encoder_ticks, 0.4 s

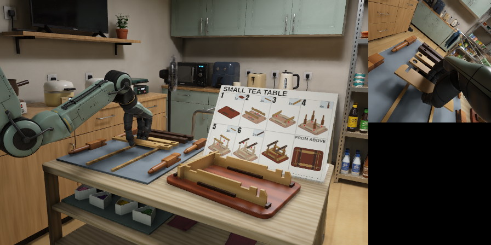R joints 19 15 103 8 -81 -11, 640 -141 59, 0 1 -100, 99 -10 0, 37, tips 20 28 148, 31 84 150, 9 84 150, -14 51 68. Torso joints 655. Base. Camera -320 -729 381, 90 37 -22, 38 -92 2
2263,2216,3215,2140,1123,1919,37,20,28,148,31,84,150,9,84,150,-14,51,68,655,0,0,2048

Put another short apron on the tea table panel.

2268,2190,3253,2109,1154,1960,22,21,42,145,30,77,148,8,76,148,-14,51,67,655,0,0,2048
